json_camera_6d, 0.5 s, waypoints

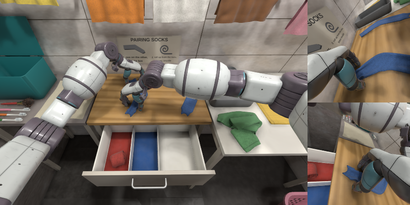R -107 16 722, 0 67 74, -89 -33 30, 61, tips 21 17 154, 30 99 155, 6 99 154. L -117 -129 852, -2 64 76, -87 36 -33, 62, tips 21 -17 153, 30 -99 155, 6 -99 155. Base. Head 0 48. Camera 1408, 0 -67 -74
{"right": {"position": [-0.107, 0.016, 0.722], "rotation": [-0.451, 0.660, -0.601, -0.892, -0.333, 0.305], "gripper": 0.061, "thumb": [0.021, 0.017, 0.154], "index": [0.030, 0.099, 0.155], "middle": [0.006, 0.099, 0.154]}, "left": {"position": [-0.117, -0.129, 0.852], "rotation": [0.487, 0.673, -0.557, -0.873, 0.362, -0.326], "gripper": 0.062, "thumb": [0.021, -0.017, 0.153], "index": [0.030, -0.099, 0.155], "middle": [0.006, -0.099, 0.155]}, "base": [0.000, 0.000, 0.000], "head": [0.000, 0.837]}

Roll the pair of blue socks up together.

{"right": {"position": [-0.107, 0.018, 0.724], "rotation": [-0.451, 0.660, -0.601, -0.893, -0.329, 0.308], "gripper": 0.062, "thumb": [0.021, 0.017, 0.154], "index": [0.030, 0.099, 0.155], "middle": [0.006, 0.099, 0.154]}, "left": {"position": [-0.117, -0.127, 0.853], "rotation": [0.487, 0.681, -0.547, -0.873, 0.364, -0.325], "gripper": 0.062, "thumb": [0.021, -0.016, 0.153], "index": [0.030, -0.099, 0.155], "middle": [0.006, -0.100, 0.155]}, "base": [-0.001, 0.000, 0.000], "head": [0.000, 0.835]}
